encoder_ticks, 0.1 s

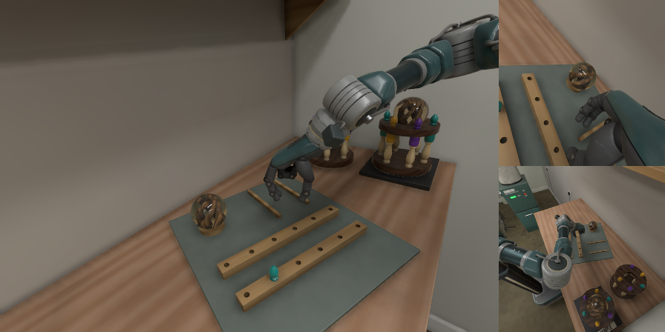R joints 75 51 -94 118 -139 61 -115, 516 -91 125, 0 2 -100, 97 26 0, 38, tips 15 20 124, 23 73 125, 6 73 125, -10 40 66, -21 39 59. Torso joints 794. Base. Camera 300 300 421, 57 -70 -44, -80 -60 -9
2903,2632,984,3390,469,2738,735,38,15,20,124,23,73,125,6,73,125,-10,40,66,-21,39,59,794,0,0,2048

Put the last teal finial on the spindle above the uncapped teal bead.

2890,2558,965,3379,458,2710,695,38,15,20,124,23,73,125,6,73,125,-10,40,66,-21,39,59,794,0,0,2048
